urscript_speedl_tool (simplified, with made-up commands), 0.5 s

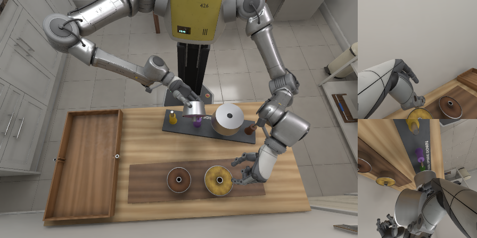R 54 622 308, 56 -12 -82, 51 83 23, 80, tips 11 6 134, 26 104 135, 6 100 135, -11 96 131. L 190 615 52, -58 81 -9, 15 21 97, 24, tips 14 -23 134, 16 -79 135, 7 -46 80, -11 -44 71. Base. Camera 937, -1 92 38, 100 1 0

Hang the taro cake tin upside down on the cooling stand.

right: speedl(in_tool([-0.014, 0.115, -0.020, -0.77, 0.59, 0.72]), a=5)
right: rq_move(94)
right: set_thumb([0.000, 0.000, 0.000])
right: set_index([0.000, 0.000, 0.000])
right: set_middle([0.000, 0.000, 0.000])
right: set_ring([0.000, 0.000, 0.000])
left: speedl(in_tool([-0.185, -0.012, 0.104, -0.26, 0.16, 0.06]), a=5)
left: rq_move(196)
left: set_thumb([0.000, 0.000, 0.000])
left: set_index([0.000, 0.000, 0.000])
left: set_middle([0.000, 0.000, 0.000])
left: set_ring([0.000, 0.000, 0.000])
set_base([0.000, 0.000, 0.000])
